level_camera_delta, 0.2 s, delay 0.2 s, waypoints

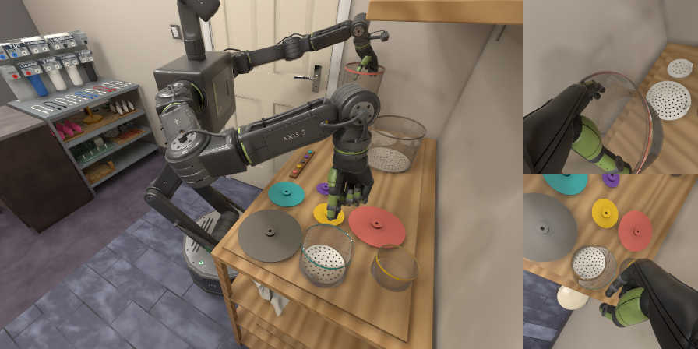R 141 381 344, -26 79 -55, 53 59 60, 4, tips 16 33 124, 16 60 125, 7 44 74, -10 40 66, -22 39 59. L 449 341 1111, -9 99 -8, -80 -12 -59, 96, tips 12 15 120, 21 -124 113, 4 -119 116, -12 -123 111, -28 -117 92. Base. Camera 635, -2 62 78, 100 3 0

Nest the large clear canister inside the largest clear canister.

R500499500501500500499t500500500i500500500m500500500r500500500l501500499 L502489499500500500500t502514494m499496499r500498499l499496496 B500500500
